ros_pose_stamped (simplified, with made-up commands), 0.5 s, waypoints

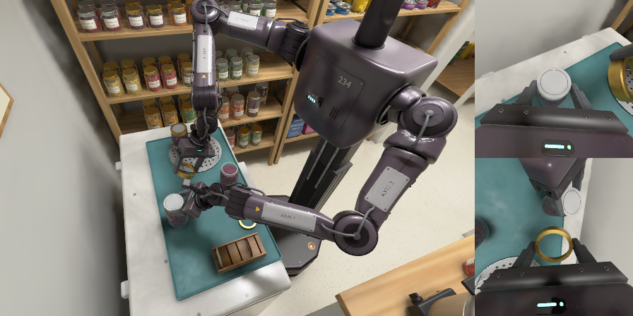R 516 -194 1029, 47 4 -88, 88 -5 47, 73. L 595 -109 981, 50 -56 -66, -75 -67 0, 66. Base. Camera 684 316 1729, -39 -51 -77, -83 55 7
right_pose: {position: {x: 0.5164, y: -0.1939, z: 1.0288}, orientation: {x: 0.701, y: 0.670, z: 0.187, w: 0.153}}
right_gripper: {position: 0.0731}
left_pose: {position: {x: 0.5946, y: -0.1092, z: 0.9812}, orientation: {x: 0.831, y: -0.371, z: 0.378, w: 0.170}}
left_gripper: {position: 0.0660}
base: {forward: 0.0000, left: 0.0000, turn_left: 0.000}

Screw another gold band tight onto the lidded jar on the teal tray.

right_pose: {position: {x: 0.5161, y: -0.1929, z: 1.0294}, orientation: {x: 0.701, y: 0.671, z: 0.187, w: 0.154}}
right_gripper: {position: 0.0641}
left_pose: {position: {x: 0.5948, y: -0.1088, z: 0.9721}, orientation: {x: 0.831, y: -0.371, z: 0.379, w: 0.170}}
left_gripper: {position: 0.0880}
base: {forward: -0.0001, left: 0.0001, turn_left: 0.000}
